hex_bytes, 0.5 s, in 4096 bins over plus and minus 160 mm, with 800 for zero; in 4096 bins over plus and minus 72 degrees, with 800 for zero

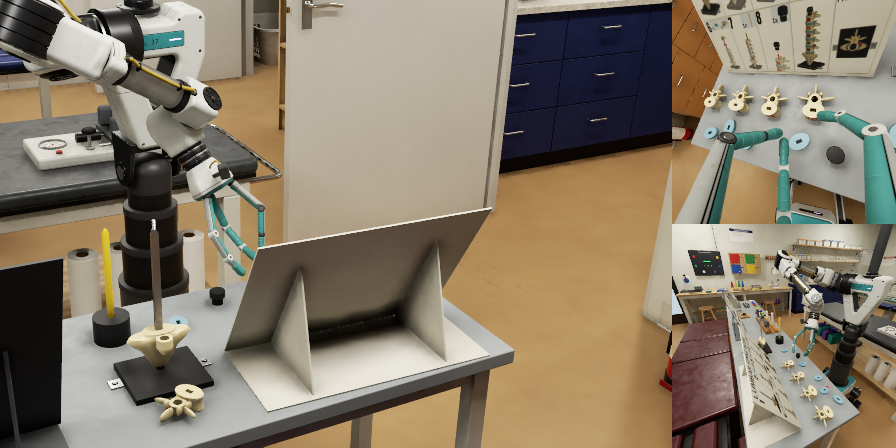R -123 760 1579, 55 81 -20, -84 52 -18, 41, tips 0 -9 200, 55 31 200, -8 4 200. Base. Camera 849, 1 40 92, 100 -4 0

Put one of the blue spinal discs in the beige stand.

77D84A8758017EA7FCC3B800800800800800800800800800800800800
